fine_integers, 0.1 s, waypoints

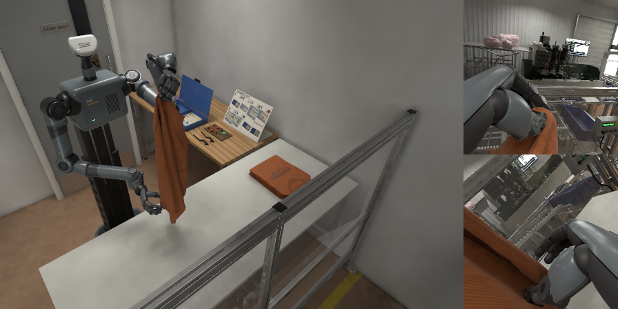R 614 -54 1043, 85 50 -17, 51 -86 -1, 47, tips 17 15 124, 26 78 125, 6 78 124, -15 79 121. L 618 22 1621, 21 -77 -61, -94 0 -33, 0, tips 16 -44 121, 24 -56 126, 6 -53 125, -13 -48 121. Base. Camera 1585 -662 2195, -51 61 -60, 75 66 2
61357,-5388,104317,-20945,-5585,-17624,4671,1707,1496,12355,2641,7833,12469,560,7801,12442,-1543,7866,12079,61771,2177,162112,16347,-19255,11333,0,1640,-4363,12097,2430,-5631,12553,560,-5333,12490,-1261,-4754,12082,0,0,0

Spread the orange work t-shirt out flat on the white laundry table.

63178,-4760,104545,-20967,-5581,-17601,4711,1713,1527,12383,2623,7851,12470,560,7894,12445,-1571,7976,12073,61766,2116,162115,16292,-19322,11443,0,2140,-6880,10755,2234,-3276,11460,560,-4337,11951,-1276,-4733,12072,0,0,0
